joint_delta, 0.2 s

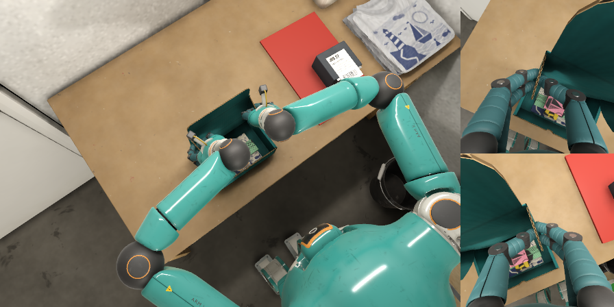R joints 94 44 -60 108 -123 104 7, 546 -96 194, 50 -16 -85, -36 -93 -3, 0, tips 0 -9 145, 12 4 146, -12 9 147. L joints 107 50 -78 108 -114 92 14, 551 108 192, 50 18 -85, 38 -93 2, 0, tips 0 8 145, 12 -5 146, -12 -9 147. Torso joints 448. Base. Camera 290 181 1112, 20 -15 -97, -58 -81 0

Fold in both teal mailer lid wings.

R499501499498500498498501t500512494i500492496m500487495 L501497499496500502500501t500489495i500504498m500514494 B500500500
